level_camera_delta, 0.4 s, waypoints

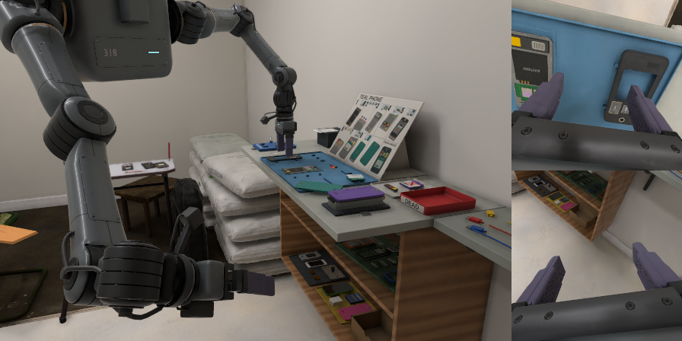R -34 352 523, 59 52 61, 81 -37 -46, 94. L 105 352 1456, 0 100 0, -27 0 96, 86. Base. Camera 412, -1 28 96, 100 3 0

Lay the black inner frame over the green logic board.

R500500500 L503513568500500500500 B500500500
